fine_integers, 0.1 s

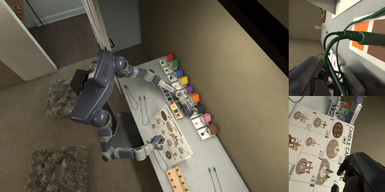R 497 -217 261, 76 7 -65, -9 100 -1, 11, tips 17 28 107, 17 66 108, 7 44 74, -10 40 66, -21 39 59. L 706 161 37, 67 10 -73, -25 96 -10, 1, tips 16 -35 106, 19 -57 108, 7 -45 63, -10 -43 56, -22 -42 51. Base. Camera 465 -510 1607, -13 43 -89, 97 22 -3
49657,-21692,26050,-1082,22703,431,1146,1734,2835,10665,1745,6598,10811,665,4365,7386,-964,4028,6596,-2136,3933,5949,70562,16096,3666,-3447,23697,-24,88,1640,-3476,10619,1858,-5669,10823,679,-4459,6285,-1016,-4293,5580,-2206,-4218,5101,0,0,0

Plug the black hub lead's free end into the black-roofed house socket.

49652,-21674,26068,-1076,22703,448,1178,1712,2759,10671,1744,6642,10780,665,4402,7329,-966,4040,6582,-2094,3938,5929,70450,16112,3513,-3442,23804,-63,0,1823,-4204,10311,2005,-4988,10435,677,-4461,6276,-1030,-4305,5615,-2135,-4146,5190,-4,1,1
